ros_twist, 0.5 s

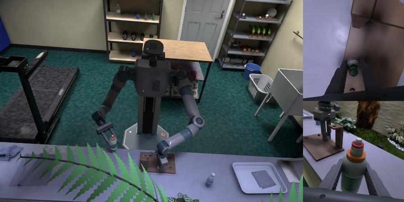R 560 -255 128, 69 62 -38, 67 -74 0, 53. L 681 106 28, 0 1 -100, -93 -37 0, 33. Base. Camera 1502 -27 1388, -76 2 -65, -3 100 7

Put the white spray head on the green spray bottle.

right_twist: {linear: {x: 0.000, y: 0.000, z: 0.000}, angular: {x: 0.00, y: 0.00, z: 0.00}}
right_gripper: {position: 0.043}
left_twist: {linear: {x: 0.000, y: -0.004, z: 0.066}, angular: {x: 0.00, y: 0.00, z: 0.02}}
left_gripper: {position: 0.000}
cmd_vel: {linear: {x: 0.000, y: 0.000}, angular: {z: 0.000}}
